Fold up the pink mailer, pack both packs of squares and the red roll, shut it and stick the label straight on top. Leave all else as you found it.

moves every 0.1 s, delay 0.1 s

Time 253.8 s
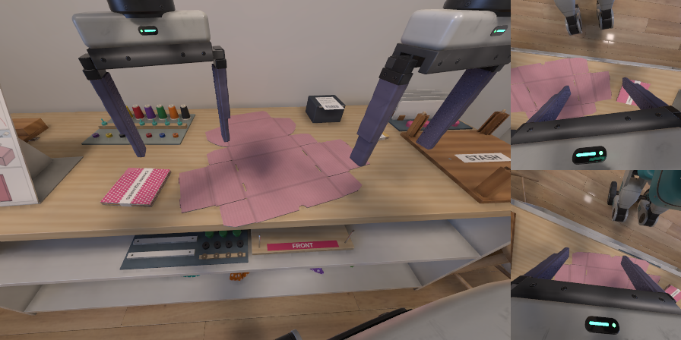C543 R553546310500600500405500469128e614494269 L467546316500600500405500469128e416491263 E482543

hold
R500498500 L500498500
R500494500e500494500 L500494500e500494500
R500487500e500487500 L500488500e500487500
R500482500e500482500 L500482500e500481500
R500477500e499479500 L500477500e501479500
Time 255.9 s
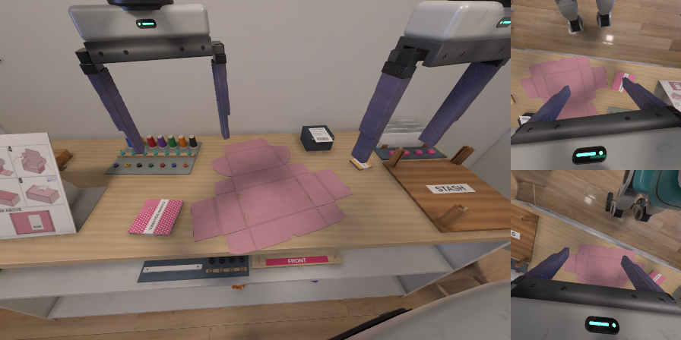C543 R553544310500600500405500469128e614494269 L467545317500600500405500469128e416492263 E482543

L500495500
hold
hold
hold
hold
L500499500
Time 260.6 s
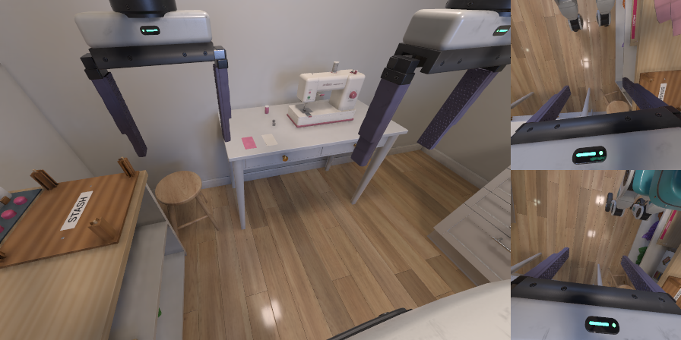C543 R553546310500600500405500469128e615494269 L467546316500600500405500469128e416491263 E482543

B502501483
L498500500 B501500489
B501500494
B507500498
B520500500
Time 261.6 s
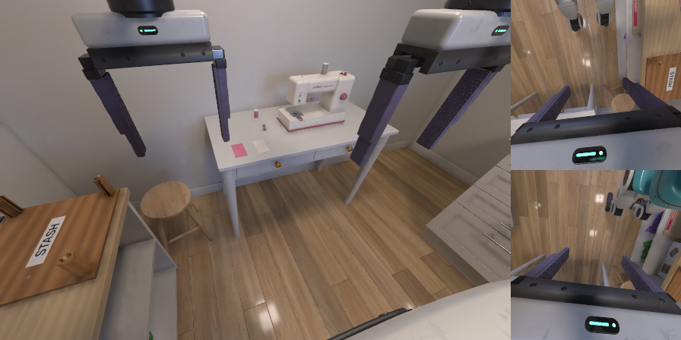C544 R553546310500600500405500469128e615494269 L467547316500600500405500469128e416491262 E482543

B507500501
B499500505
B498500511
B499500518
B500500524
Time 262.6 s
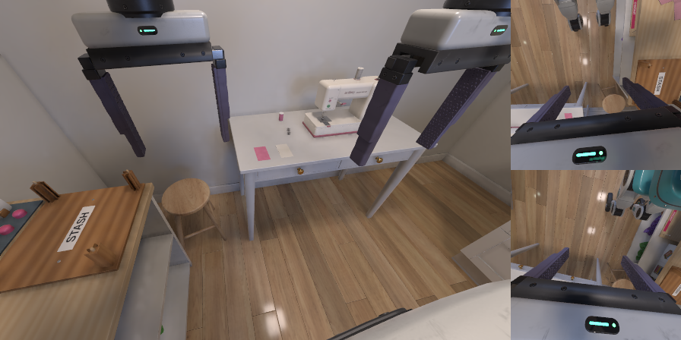C543 R553546310500600500405500469128e614494270 L467546317500600500405500469128e416491263 E482543

B500500556
B500500561
B500500565
R499500501 B500500569
B500500572
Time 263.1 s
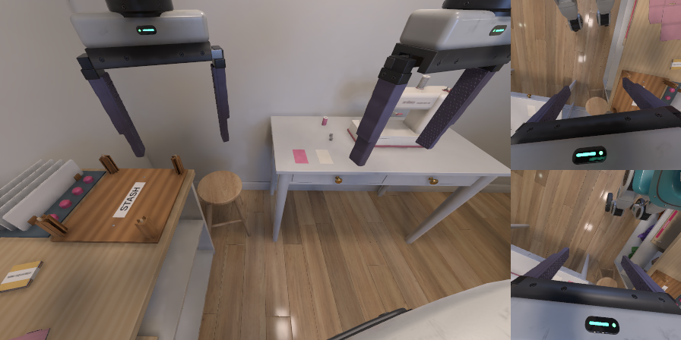C543 R553546310500600500405500469128e612493272 L467546316500600500405500469128e414491260 E482543

B500500576
B500500578
B500500580
B500500582
B500500584
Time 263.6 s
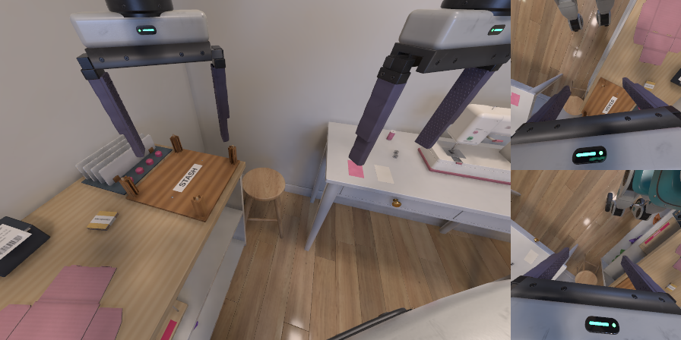C543 R553546310500600500405500469128e612493273 L467546316500600500405500469128e414491260 E482543

L499500500 B500500585
B500500585
B500500584
B500500584
B500500583
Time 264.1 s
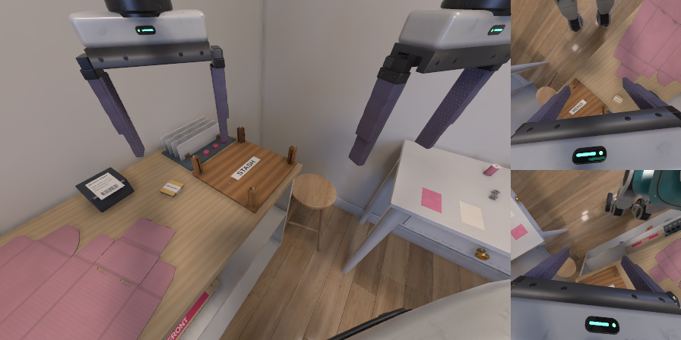C543 R553546310500600500405500469128e614493270 L467546316500600500405500469128e415491263 E482543

B500500581
B500500579
B500500577
B500500575
B500500572
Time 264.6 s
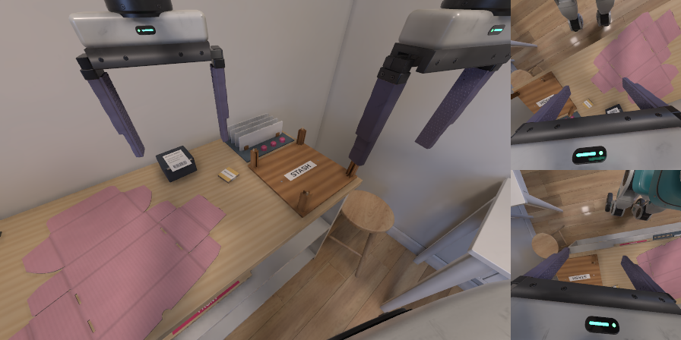C543 R553546310500600500405500469128e614493270 L467546316500600500405500469128e415491263 E482543

B500500568
L501500500 B500500563
B500500559
B500500554
B500500549
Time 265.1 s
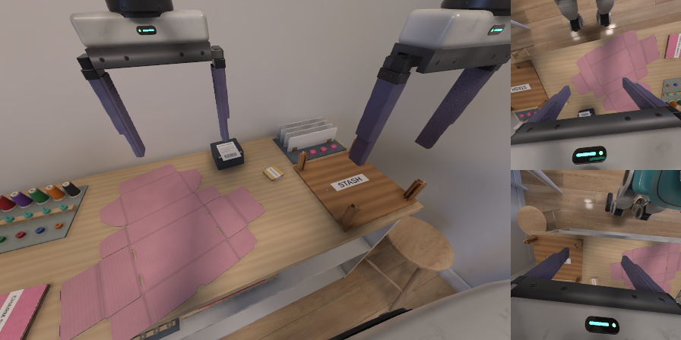C543 R553546310500600500405500469128e614493270 L467546316500600500405500469128e416491263 E482543

R501500500 B500500544
B500500539
B500500533
B500500527
L501500500 B500500521
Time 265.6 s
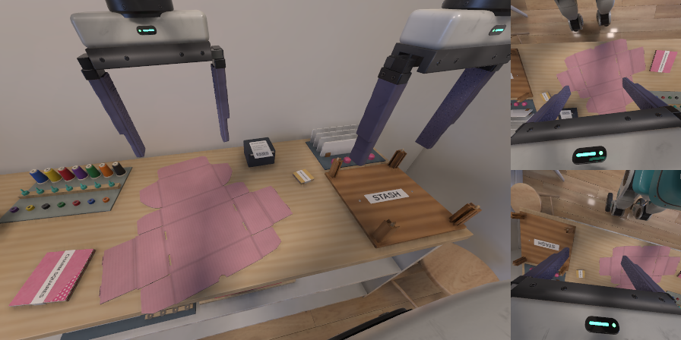C543 R553546310500600500405500469128e614493270 L467546316500600500405500469128e416491263 E482543

B500500515
R501500499 B500500509
hold
hold
hold
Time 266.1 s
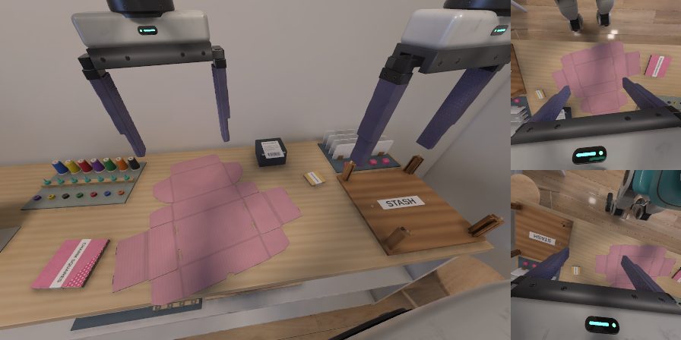C543 R553546310500600500405500469128e614494269 L467546316500600500405500469128e416491263 E482543

E512504
E536512
E560520
E570523
E557519
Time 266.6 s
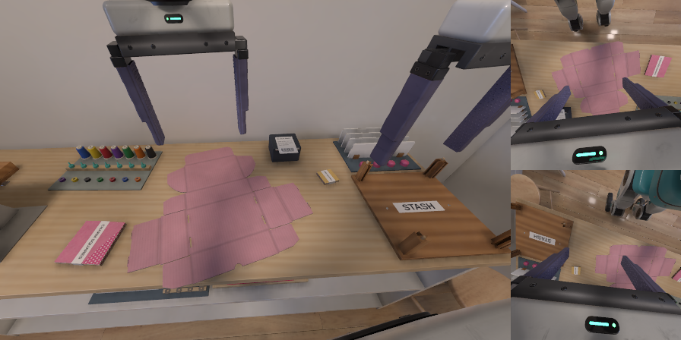C546 R562545303500600500402500481128e618493256 L478546320500600500402500481128e420491273 E489545

hold
hold
hold
hold
hold
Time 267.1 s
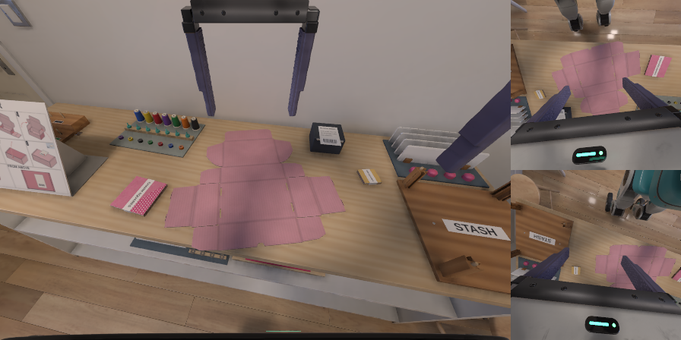C549 R576543290500600500400500501128e621492232 L496544323500600500400500500128e430489288 E500549

hold
R500500501500501500460 L498503501500500500460
R497502504501507503460 L487516503502499500460
R494504509502515507460 L473531506505498499460
R490506514502525511460 L462543507507498499500
R487507518502532514460 L456549507508497500460e452514494
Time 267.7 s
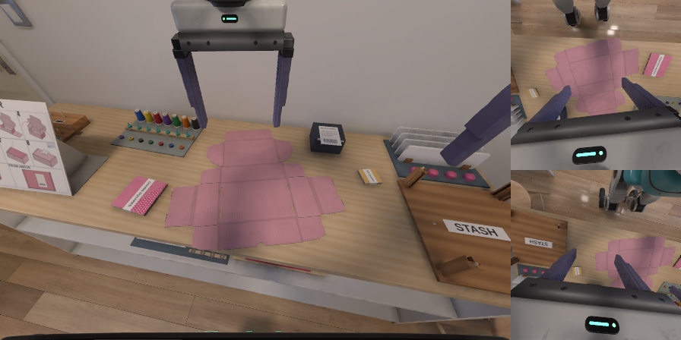C549 R574545292493600503402493517084e622493232 L488554325501600505400501498113e423491288 E500549

R488507520501535515460 L455552505508497500460e455515491
R490506521500535516460 L456551503508497500460e458517490
R490504522498535517464 L457552500508497501460e461519489
R491503522497535517500 L458551498508498502460e465520489
R494502522496535517500 L463545497507498502476e471519489
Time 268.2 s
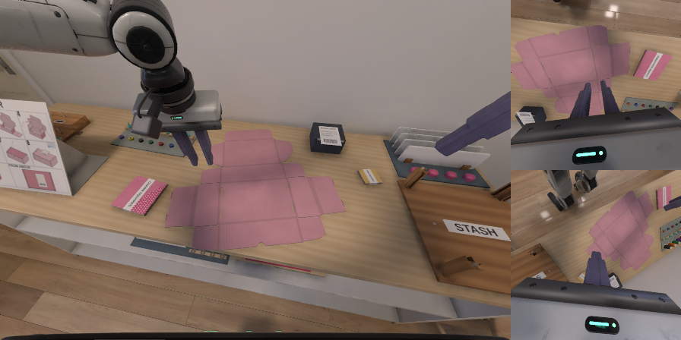C549 R567548305467593516444467576000e626499230 L462585326499598522400501493003e395503282 E500549

R495502521495534518500 L470536497506498501500e478515490
R496502520494534519500 L483521498
R498501519493533519500
R500501518491532519500
R501501517490532520500
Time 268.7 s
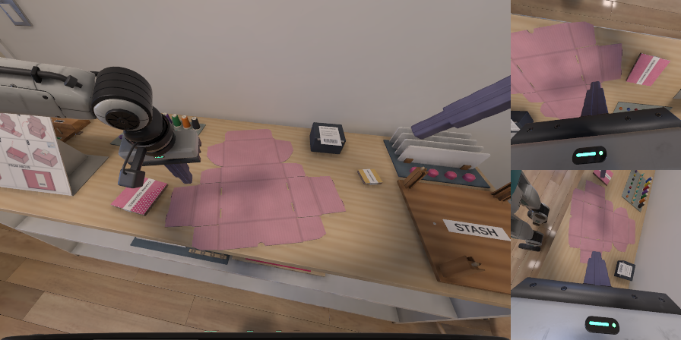C549 R566549315452583529506469595000e629505228 L453595325498596527400501491000e388507280 E500549

R502501515490531521500
R503502513489530522500 L499500500
R505502510488530523500e505518486 L500500500
R506502507488529523500e501506480
R506502502487527524500e497493474
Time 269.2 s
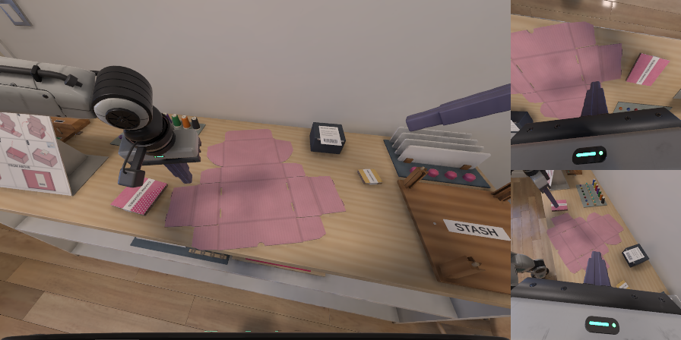C549 R567549322442568545564504577000e632515223 L453595325498596527400500491000e388507280 E500549

R507502498487526525500
R508502495487525526500
R507500492488524527500
R505497490490522528500
R503494490492519530500
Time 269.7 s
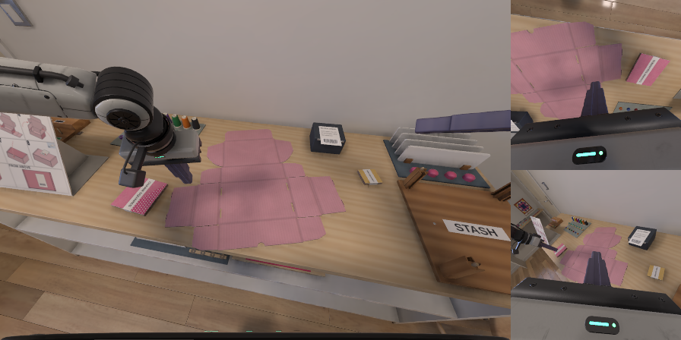C549 R571550320437549560576554535000e629511208 L453595325498596527400500491000e389507280 E500549

R501491492493518531500
R500488495494517532500
R500487501494516534500
R500488507494516535500
R501493513491515534500 L500500500
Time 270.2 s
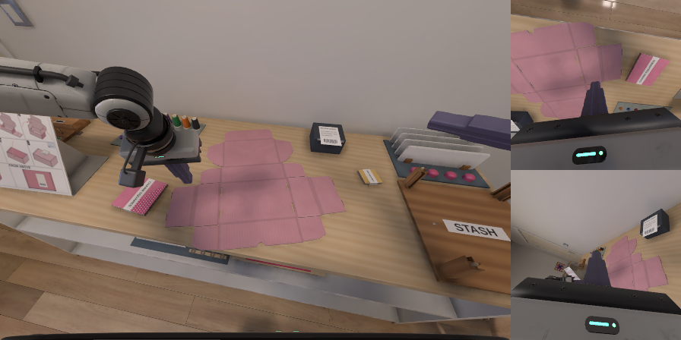C549 R572544318439518577535593506000e626518193 L454595325498596527400500491000e389507280 E500549

R502499518487514533500
R500508523483512532500
R497516526480511531500
R494525527476510528500
R490531527473509526500
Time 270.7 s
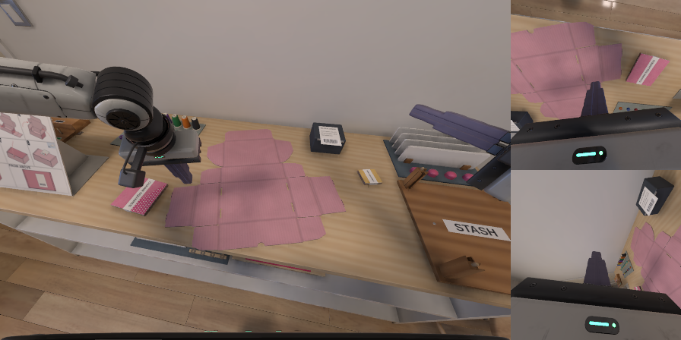C549 R571547329452510587474593475000e630531199 L453595325498596527400500491000e388507280 E500549

R487536526470509524500
R484539524469510521500
R481542519468511518500
R479542515467512516500
R478542510466513514500
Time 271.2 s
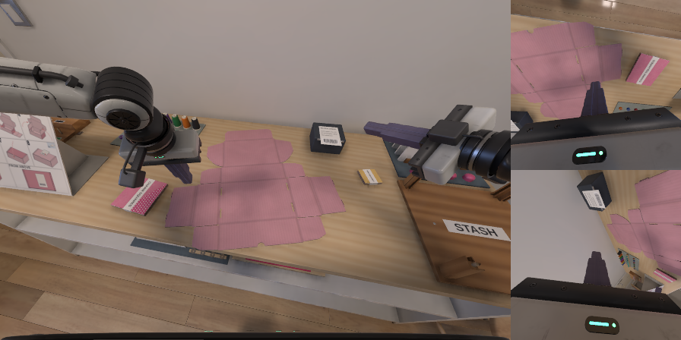C549 R561571343459545580432543441000e635535230 L453595325498596527400500491000e389507280 E500549

R479539505467515511500
R480536500468517507500
R481532496470518504500
R482527491472520501500
R483523488474521498500
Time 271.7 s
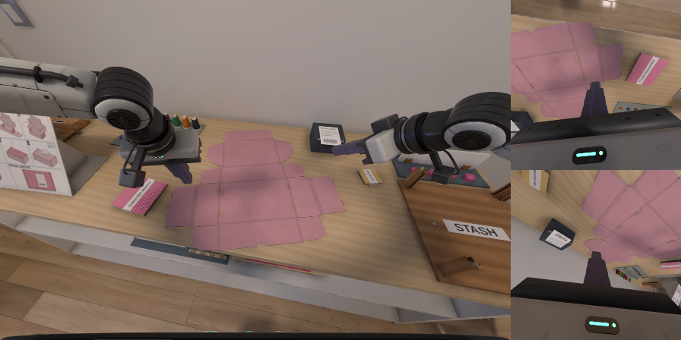C549 R551588343471577556412502452000e629542253 L453595325498596527400500491000e389507280 E500549

R485517485476522495500
R487512482479521494500e469497543
R491507483484517493500e472493534
R494503487490513494500
R497501493495507497500
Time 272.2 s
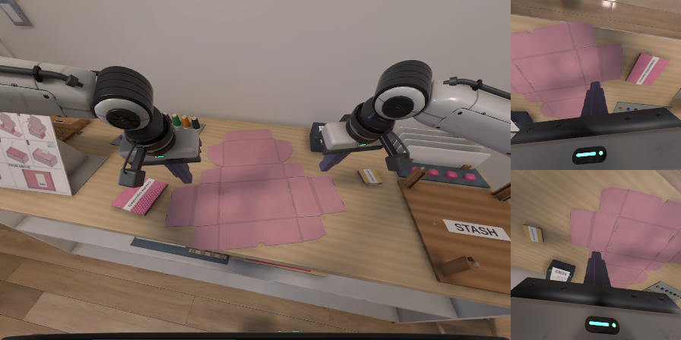C549 R544594335495595530401499487000e614542278 L453595325498596527400500491000e389507280 E500549

R500501498498502499500
hold
R500500500
R499503503 L499503503
R502518518499500500500 L494517517499500500500
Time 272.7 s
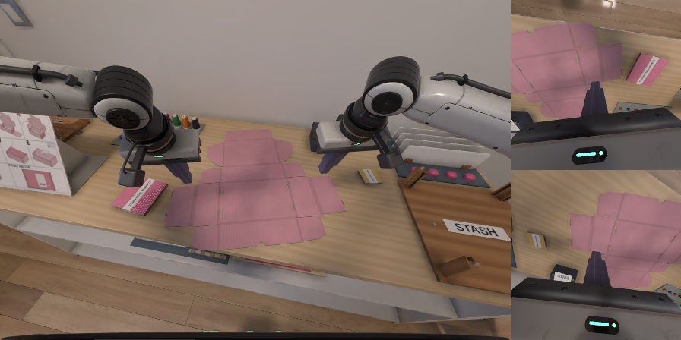C549 R543595334498596527400500491000e610542281 L453595326498596527400500491000e389508280 E500549

R506534534497500500500 L489533533497500500500
R507542542496500500500 L485542541496500500500
R507542543496500500500 L485542541496500500500
R507541542497500499500 L485541539497500500500e514524517
R507540542498500499500 L486541539498500499500e515526516
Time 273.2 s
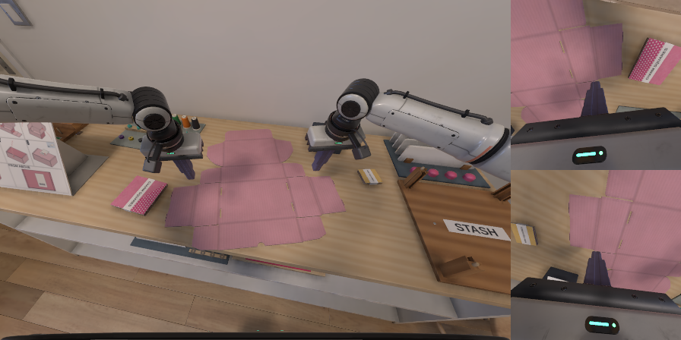C549 R547616355498598520400500491000e600550288 L446616346498598520400499491000e394520289 E500549

R506539538498500500500 L488539535498500499500e517525515
R505536530499500500500 L490536529498500500500e517526513
R502530518 L495529517e513520509
R500523507501500500500 L500522506
R499512501 L501512502
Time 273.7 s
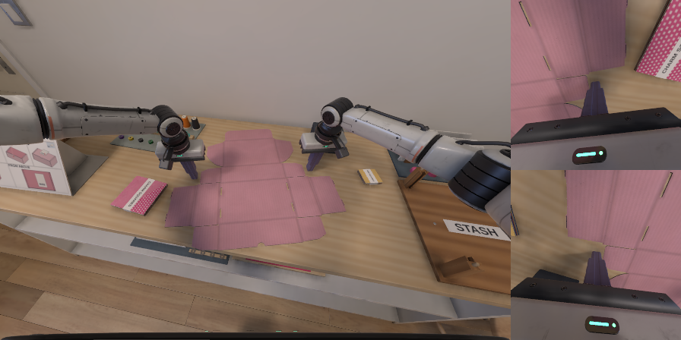C549 R549632367498599517400500491000e589555292 L442633358498599517400500491000e401531294 E500549

R500504500
hold
hold
R498503500 L502502501
R496502500 L504501501
R493502500 L507501501
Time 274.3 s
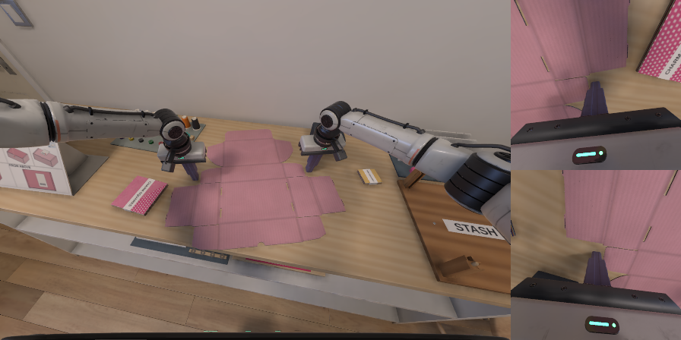C549 R549634368499598517400500491000e588557293 L442634358498598517400499491000e402532295 E500549

R490501499 L508500501
R490496499 L506495501
R493489500 L503489500
R493479500 L506480501
R492477499 L509477501500500499500
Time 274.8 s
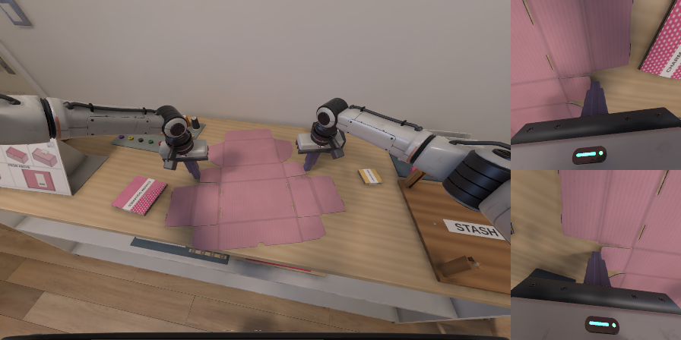C549 R546629367499598517400501491000e588555293 L445629358497598517400499491000e403530295 E500549

R500494500e503494500 L502493500
R508513501 L493513499
R507519501 L492519499
R501514500 L498515500
R497507500 L503508500
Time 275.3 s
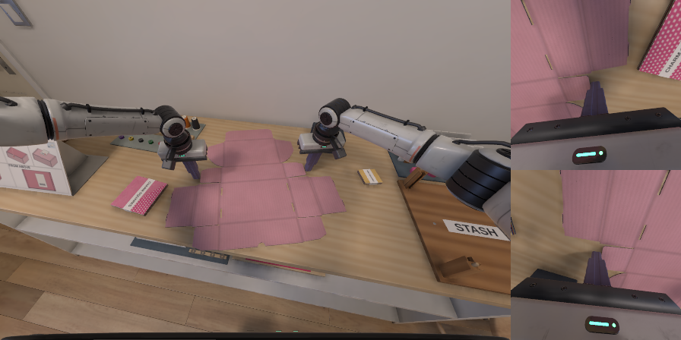C549 R547633367498598517400500491000e588556293 L444633358498598517400500491000e402533295 E500549

R496503500 L504502500
R496495500 L503494501
R495488499 L504487501
R493482499 L507482501e502487500
R491480499 L510480501
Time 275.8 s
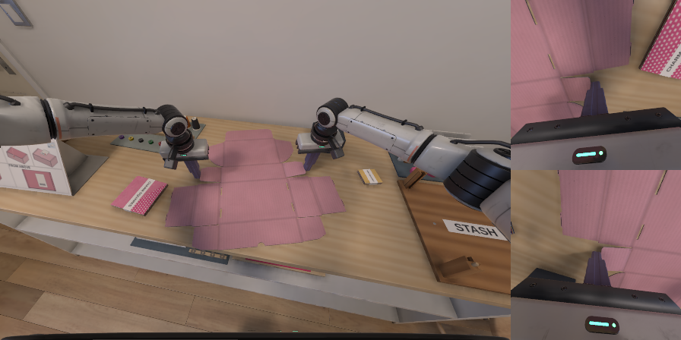C549 R546630367499598517400501491000e588555293 L445630358498598517400499491000e402532295 E500549

R488479499 L513480501
R485481499 L515481501
R482484499 L517484501
R480487498 L519488501
R477492498 L521493502
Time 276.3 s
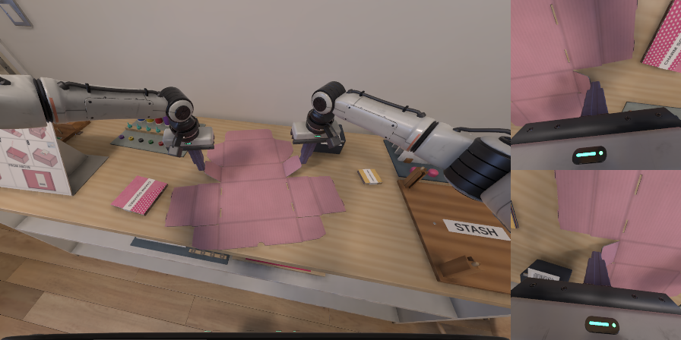C549 R539620367499598517400501491000e586552295 L451620359498598517400499491000e405526296 E500549

R475498498 L523498502
R476502498500500502500e488500504 L523502502500500498500
R477505497500500505500e493502502 L525506502501500495500
R477508498499500509500 L525509502501500491500
R477511498499500512500 L524511502501500488500
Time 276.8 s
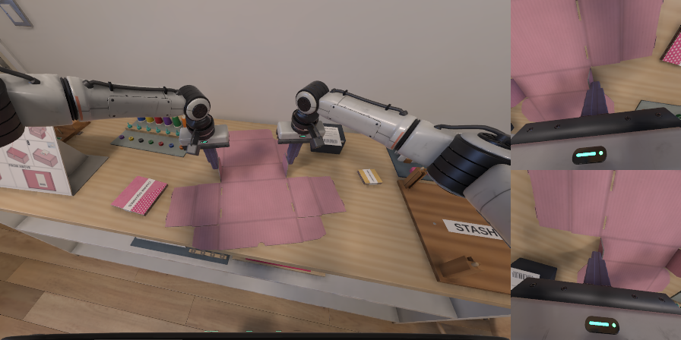C549 R527621366494598517400495491000e580551297 L464621360503598518401505491000e412527299 E500549

R477514498499500514500 L522514503501500486500
R479517498499500514500 L521517503502500486500e493516498
R482519499499500512500 L518519502502500488500
R485518499499500509500 L515518501501500490500
R491512499499500505500 L509512501
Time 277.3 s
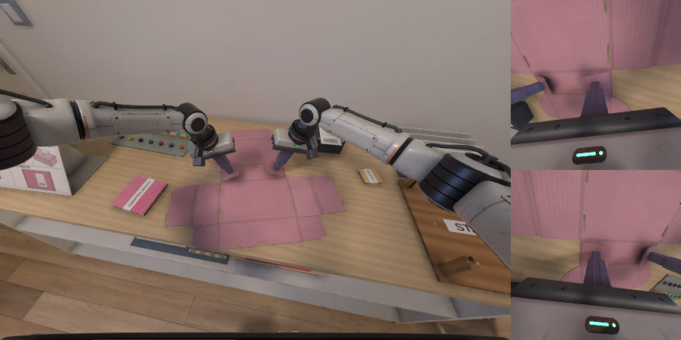C549 R516629365471595515404472492000e580559295 L475629361526595520404528491000e409535298 E500549

R496502499500500502500 L503502500
R499482500 L502481500
R501463500 L500463500
R502455498e508478504 L498456498e492475495
R505461493499499499500e510479502 L496462492499501501500e491476495
